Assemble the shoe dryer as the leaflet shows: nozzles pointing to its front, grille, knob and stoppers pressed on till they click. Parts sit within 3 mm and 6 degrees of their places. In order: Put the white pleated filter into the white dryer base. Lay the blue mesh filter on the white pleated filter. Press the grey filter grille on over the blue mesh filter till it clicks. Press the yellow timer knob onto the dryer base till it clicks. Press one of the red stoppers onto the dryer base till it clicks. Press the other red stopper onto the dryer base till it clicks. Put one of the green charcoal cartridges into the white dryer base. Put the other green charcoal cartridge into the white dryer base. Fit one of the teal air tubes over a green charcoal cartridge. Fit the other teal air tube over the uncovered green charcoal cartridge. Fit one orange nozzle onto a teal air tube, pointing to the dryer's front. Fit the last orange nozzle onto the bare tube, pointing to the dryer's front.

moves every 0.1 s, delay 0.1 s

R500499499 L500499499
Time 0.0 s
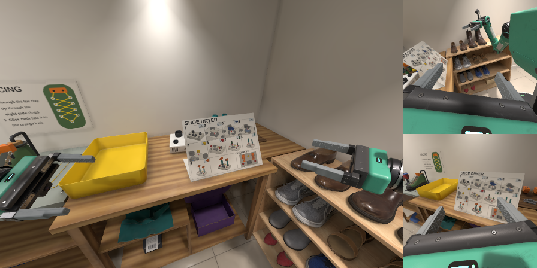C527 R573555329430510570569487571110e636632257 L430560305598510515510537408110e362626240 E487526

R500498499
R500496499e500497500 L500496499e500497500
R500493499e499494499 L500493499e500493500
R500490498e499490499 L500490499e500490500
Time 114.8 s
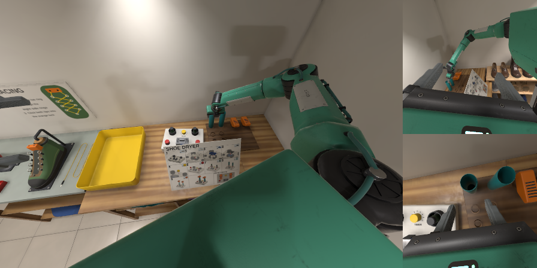C553 R522669423494591541599500514061e588566356 L414550289592510538532537413110e364617209 E473552

R541496520503504501500
R534500518502503500500
R523504512
R512505506501500500500
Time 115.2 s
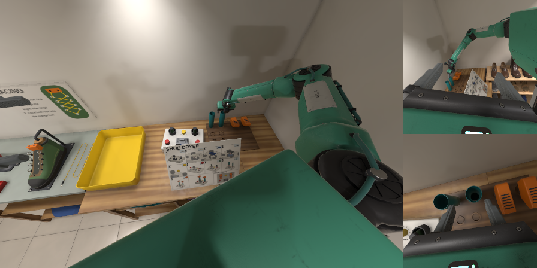C553 R535669431496590544600500510061e593565354 L414550289592510538532537413110e363616209 E473552

R504503502
hold
hold
hold
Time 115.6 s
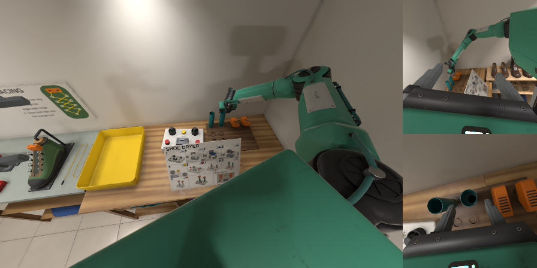C553 R537670432495590544600500510061e594566354 L414550289592510538532537413110e364616209 E473552

hold
hold
R499499498
hold
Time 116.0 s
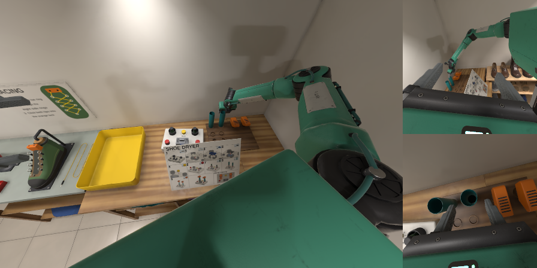C553 R537670432495590544600500510061e594566354 L414550289592510538532537413110e363616209 E473552

hold
hold
R500505501
R500512504
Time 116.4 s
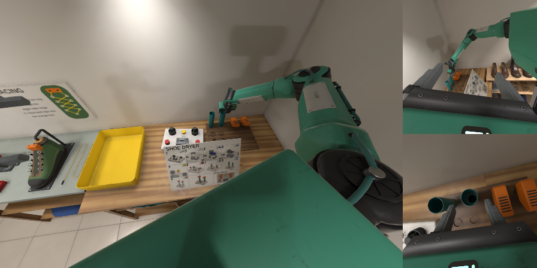C553 R537671432495590544600500510061e593567354 L414550289592510538532537413110e363616209 E473552

R500517508
R500520509500501500500
R499521509
R500519509
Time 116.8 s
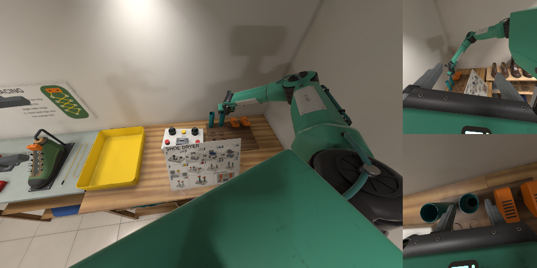C553 R536680436496590544600500509061e587573355 L414550289592510538532537413110e363616209 E473552

R500514506
R500509503
R501503501
R500500499
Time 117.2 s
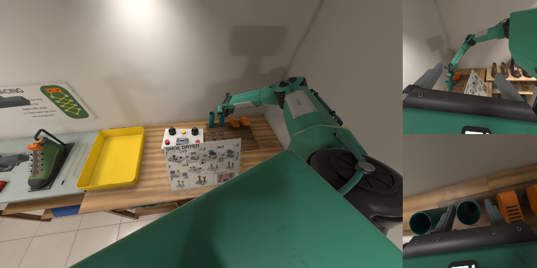C553 R536685439496590544600500509061e583577356 L414550289592510538532537413110e364616209 E473552

hold
R500499499500500500477
hold
hold
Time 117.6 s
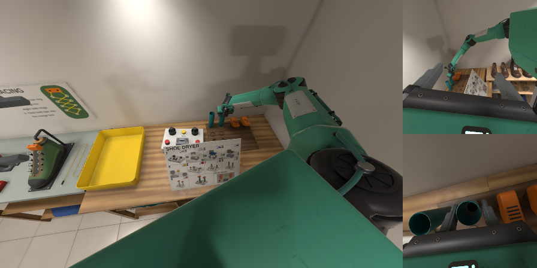C553 R536685439496590544600500509041e583577356 L414550289592510538532537413110e364616209 E473552

hold
R500497498e496497502
R500493498500500500496
R500487499
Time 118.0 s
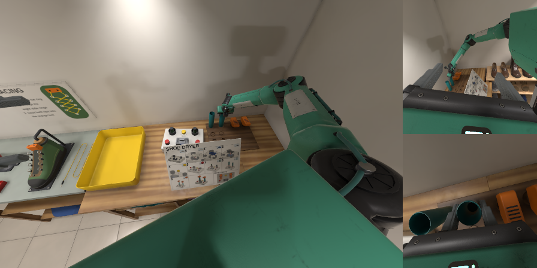C553 R536685438496590544600500509041e583576356 L414550289592510538532537413110e363616209 E473552

R500481499
R500480498
R500483499
R500489499
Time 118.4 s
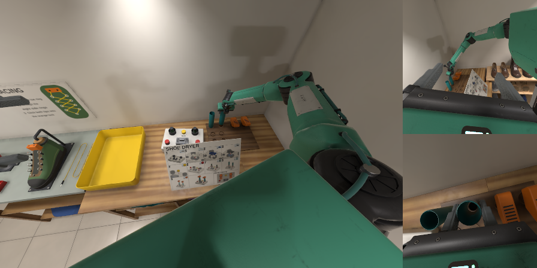C553 R536677439496590544600500509041e586571356 L414550289592510538532537413110e363616209 E473552

hold
hold
hold
hold
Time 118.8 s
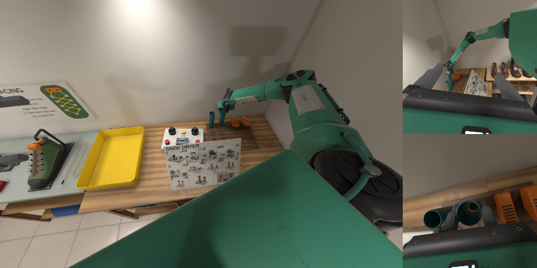C553 R536676439496590544600500509041e586571356 L414550289592510538532537413110e363616209 E473552

R499488497
R496478493500499500500
R489470482500498500500
R480467470500497500500
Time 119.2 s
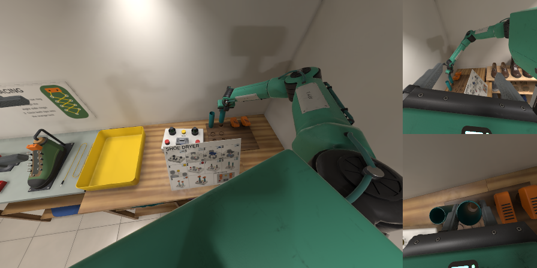C553 R534668435495590544599500511041e591566355 L414550289592510538532537413110e363616209 E473552

R471471464500497500500e506482499
R463478464500496500500e497485502
R455483471500496500500
R450486478499497500500
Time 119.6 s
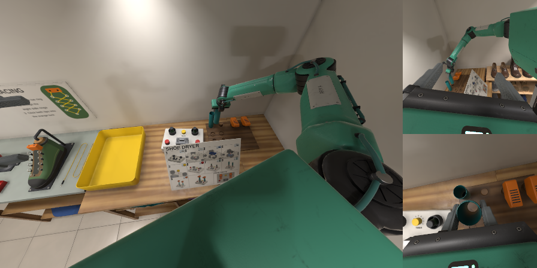C553 R519658421493590544599500516041e591560356 L414550289592510538532537413110e363616209 E473552

R448488484499497500500
R447488487500497500500e462497513
R447489487500497500500e459496512
R446489488500497500500
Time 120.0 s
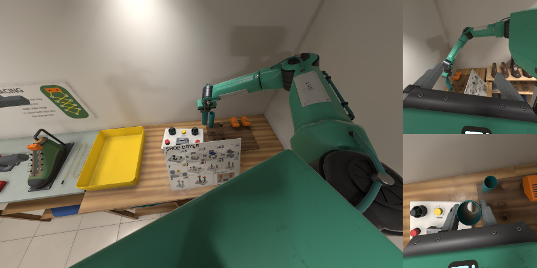C553 R496653414491590543598500520041e577558360 L414550289592510538532537413110e364616209 E473552

R446491490500497500500
R445492492500496500500
R445493493500495500500e452503505
R445494493500495501500e451503503
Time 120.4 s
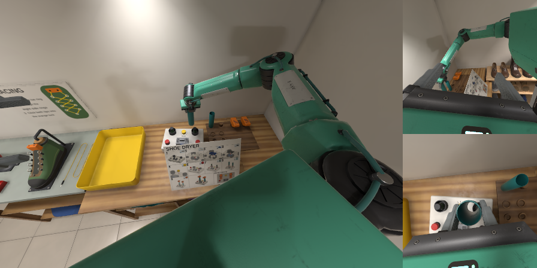C553 R472650410489590542597499526041e558559362 L414550289592510538532537413110e364616209 E473552

R446498493501496501500e452508500
R448502493501496500500e452511497
R453508494500497500500e451515495
R460512495e457517493
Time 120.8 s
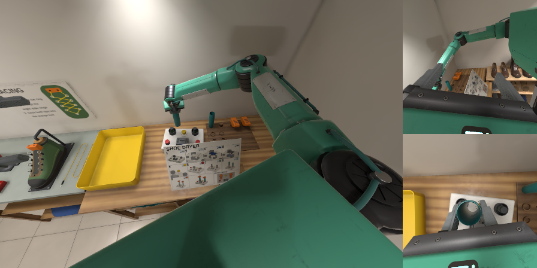C553 R449652408487590542595499531041e538563361 L414550289592510538532537413110e364616209 E473552

R475513496
R489509497
R498505498
R502501499
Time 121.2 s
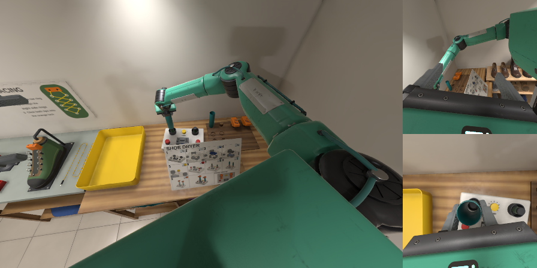C553 R442656406487590542595499531041e531566359 L414550289592510538532537413110e364616209 E473552

hold
hold
hold
hold
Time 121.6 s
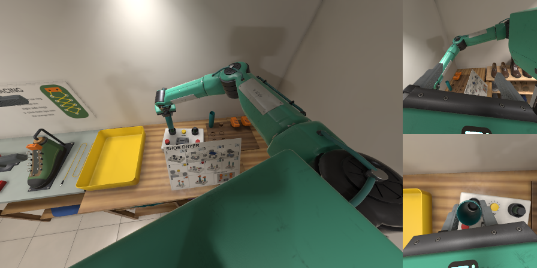C553 R442656406487590542595499531041e531566359 L414550289592510538532537413110e364616209 E473552

R502499500
R503499500
hold
hold
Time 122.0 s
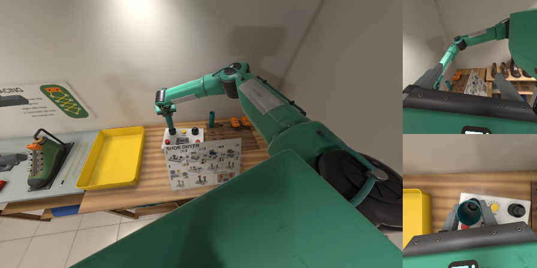C553 R442656406487590542595499531041e531566359 L414550289592510538532537413110e364616209 E473552

hold
R502502501
R503506503
R502509502
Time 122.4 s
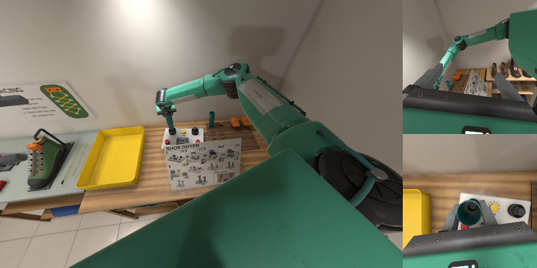C553 R442657407487590542595499531041e531567359 L414550289592510538532537413110e364616209 E473552

R502512499
R502516498
R502520499
R501521499
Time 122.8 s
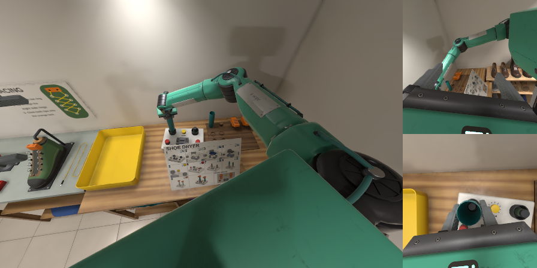C553 R442665407487590541595500531041e529572358 L414550289592510538532537413110e364616209 E473552

R502521499
R503517499
R502511499
R502504499
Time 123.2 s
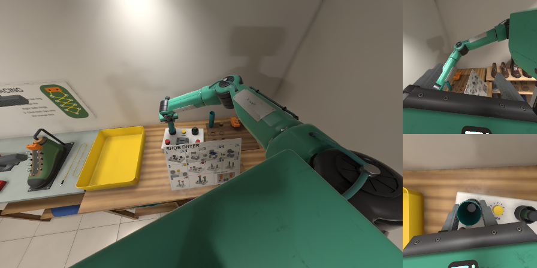C553 R442672407486590542595500531041e527577356 L414550289592510538532537413110e364616209 E473552

R502501499
hold
hold
R502500499500500500514
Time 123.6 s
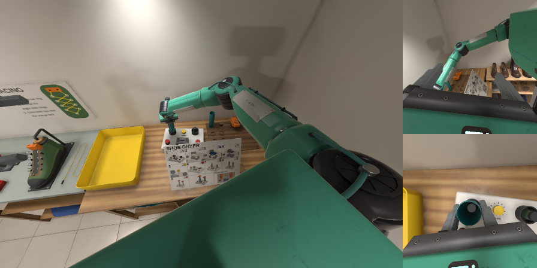C553 R442673408486590542595500531041e527578357 L414550289592510538532537413110e364616209 E473552

hold
hold
hold
hold
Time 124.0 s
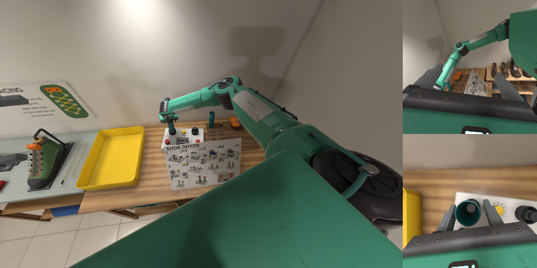C553 R442673407486590542595500531055e527578356 L414550289592510538532537413110e364616209 E473552

hold
hold
hold
R503490495
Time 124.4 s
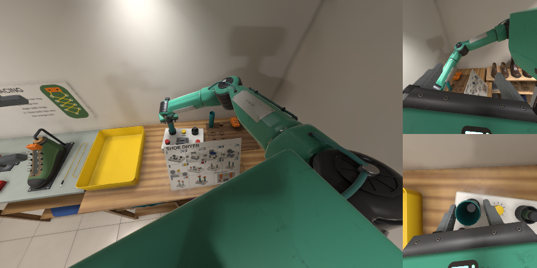C553 R442673407486590542595500531055e527578356 L414550289592510538532537413110e364616209 E473552

R504480491
R505472487
R508468486500500500506e513476506
R521470494e522476507
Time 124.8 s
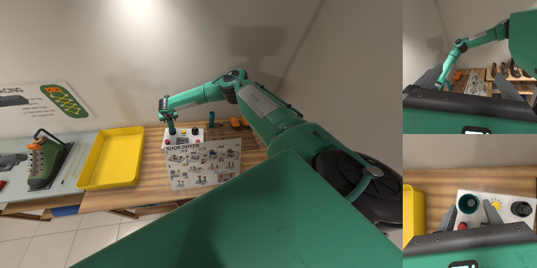C553 R444663402486590542595500532061e533569359 L414550289592510538532537413110e364616209 E473552

R537477503500501500500e534480507
R548486510499502500500
R553490514499502500500
R555495515500502500500
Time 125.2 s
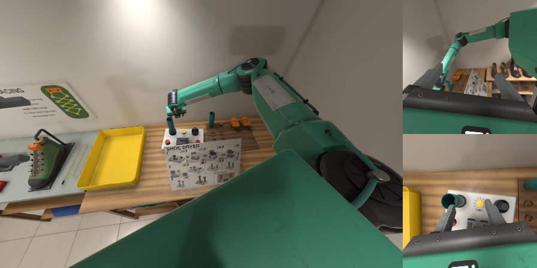C553 R463656406487590542596500530061e550563362 L414551289592510538532537413110e364617209 E473552

R555497515500502500500e541493499
R554501515500502500500
R552502516500503500500
R553506517
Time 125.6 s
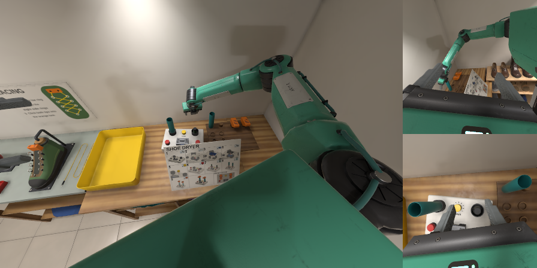C553 R483657413488590542596500527061e564561362 L414551289592510538532537413110e364617208 E473552

R552508517500502500500e530501494
R552512517500503500500e525502494
R548514518
R543518517501502500500
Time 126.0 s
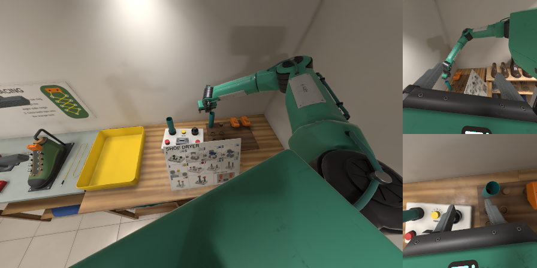C553 R507661423490590542597500523061e581562359 L414550289592510538532537413110e364616209 E473552

R534521514
R521518510
R511513506
hold
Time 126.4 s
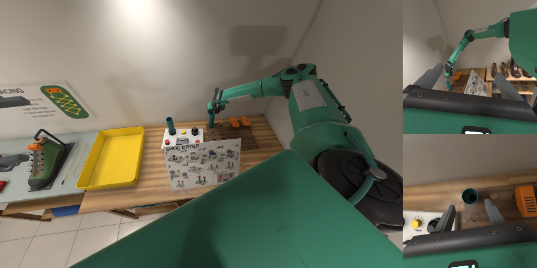C553 R517669428490590543598500522061e584566357 L414550289592510538532537413110e363617209 E473552

R500500499
hold
hold
hold
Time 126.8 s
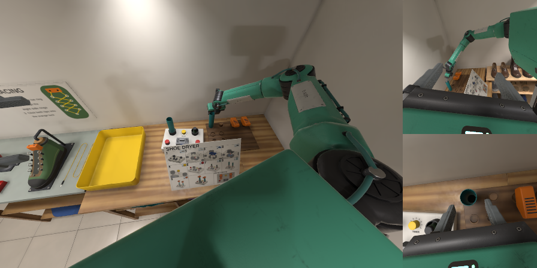C553 R517670428490590543598500522061e584567357 L414550289592510538532537413110e364617209 E473552

hold
hold
R499499498
hold
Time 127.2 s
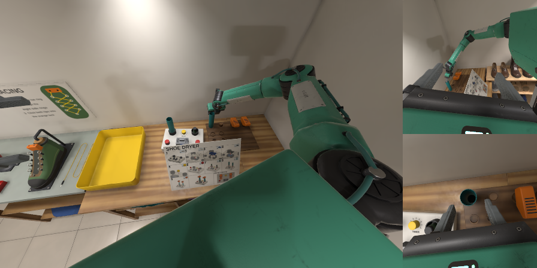C553 R517670428490590543598500522061e584567357 L414550289592510538532537413110e364617209 E473552

hold
hold
R499505502500501499500
R498512505
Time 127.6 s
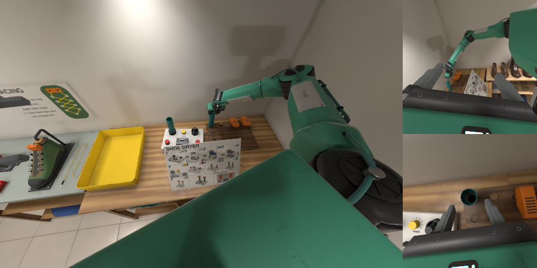C553 R517671429491590543598500521061e583568358 L414550289592510538532537413110e363617209 E473552

R498518507
R498521509e479514504
R499521510
R499519509
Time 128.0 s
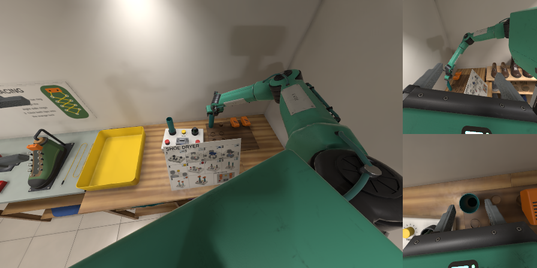C553 R516680433491590543598499521061e575573359 L414550289592510538532537413110e364616209 E473552

R499515506
R500509503
R500503501
hold
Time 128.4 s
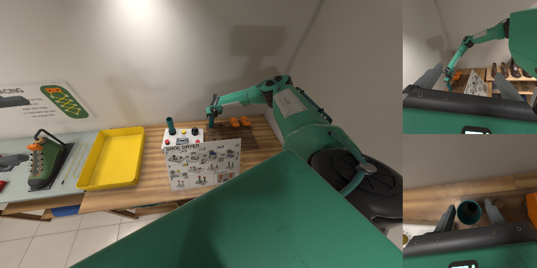C553 R515685435491590543598500521061e572577359 L414550289592510538532537413110e364616209 E473552

hold
R501499499500500500476
hold
hold
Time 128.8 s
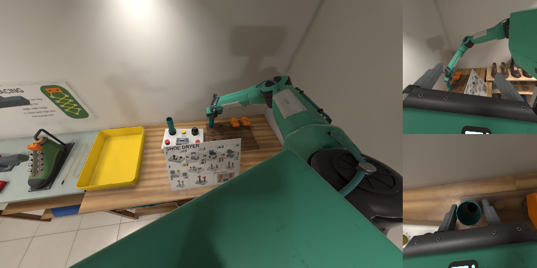C553 R515685435491590543598500521042e572578359 L414550289592510538532537413110e364616209 E473552

hold
R500498498
R500495498
R501491499
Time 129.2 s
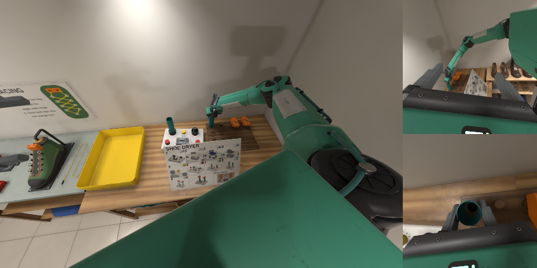C553 R515685435491590543598500521041e572578359 L414550289592510538532537413110e364616209 E473552

R501484499
R500480498
R500481499
R500486499
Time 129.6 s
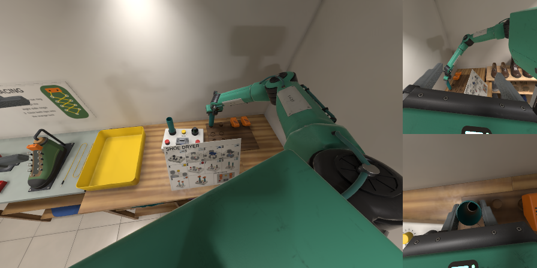C553 R515678435491590543598500521041e574574359 L414550289592510538532537413110e363616209 E473552

R500493499
hold
hold
hold
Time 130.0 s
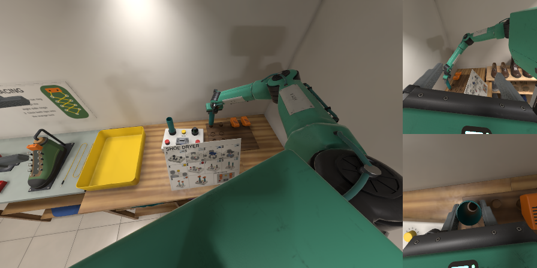C553 R515676435491590543598500521041e576572359 L414550289592510538532537413110e364616209 E473552

R497491495
R492482491
R483473485500499500500
R475468478500498500500e498480503
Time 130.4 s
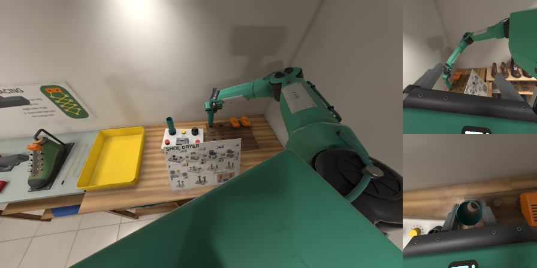C553 R511670432491590543598500522041e577568359 L414550289592510538532537413110e363616209 E473552

R469468474500498500500
R466472472499498500500
R464477470499498500500
R464480470500498500500e485491504
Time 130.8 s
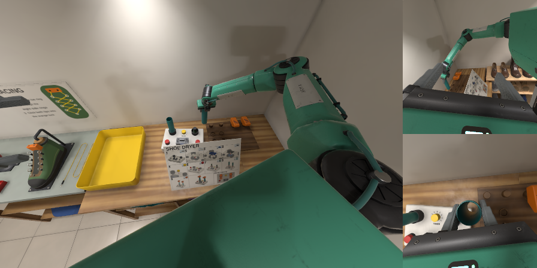C553 R499658422490590543597499524041e576562360 L414550289592510538532537413110e364616209 E473552

R467487472500498500500e482494504
R472493475e484498503
R480499482500499501500e484499503
R489504489e488502502
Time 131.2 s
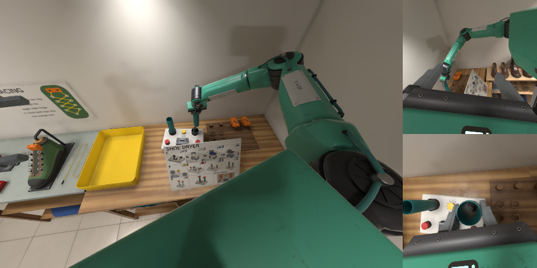C553 R486654410489590542596499526041e571559361 L414550289592510538532537413110e364616209 E473552

Re494504501
R500501498
hold
hold
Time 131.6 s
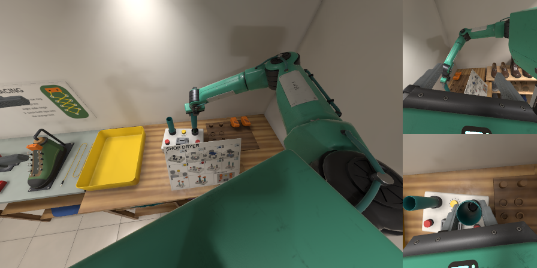C553 R484655408488590542596500527041e568559361 L414550289592510538532537413110e364616209 E473552

R502504498
R503509498
R502511498
R501511499
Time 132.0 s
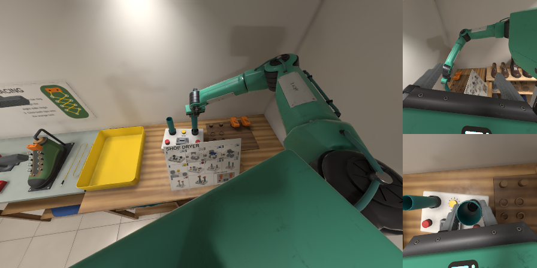C553 R485659408488590542596500527041e568561361 L414550289592510538532537413110e364616209 E473552

R501516499
R501521498
R501523499
R501522499e490512500
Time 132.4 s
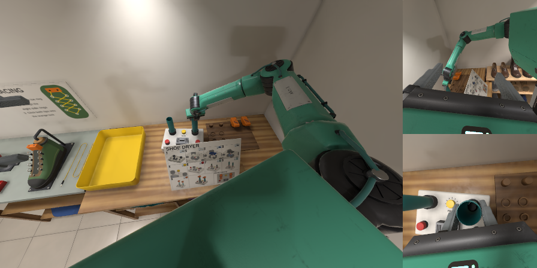C553 R485666408488590542596500527041e567565361 L414550289592510538532537413110e364616209 E473552

R501517499
R501512498
R501506499
R501501499500500499500
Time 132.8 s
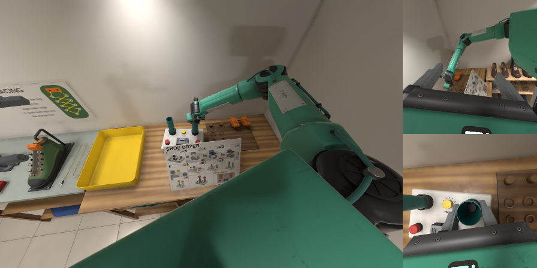C553 R485673408488590542596500527042e564569361 L414550289592510538532537413110e364616209 E473552

hold
hold
R502500499500500500514
hold
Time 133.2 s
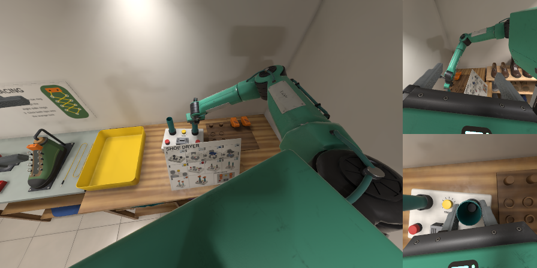C553 R485673408489590543596500527043e564570361 L414550289592510538532537413110e364616209 E473552

R501499499
hold
hold
hold
